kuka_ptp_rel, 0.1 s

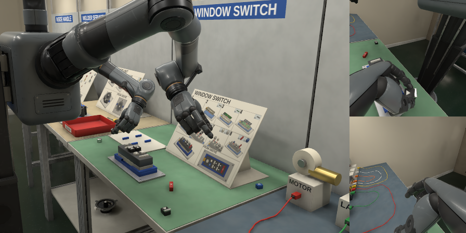R joints 115 84 -125 126 -105 106 24, 397 -377 245, 44 -46 -77, -71 -70 1, 45, tips 17 4 124, 27 88 125, 6 44 75, -13 40 66. L joints 71 59 -96 92 -50 80 119, 352 134 118, -56 34 -75, 34 93 16, 6, tips 15 -31 123, 25 -61 124, 6 -45 63, -13 -42 57. Torso joints 733. Base. Camera -178 -1046 521, 55 79 -26, 82 -57 2

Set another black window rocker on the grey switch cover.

R: GRIP(45.2)
L: PTP_REL {A1 1.56, A2 -5.00, A3 -0.19, A4 -2.20, A5 -1.23, A6 2.21, A7 -1.41}
L: GRIP(0.0)
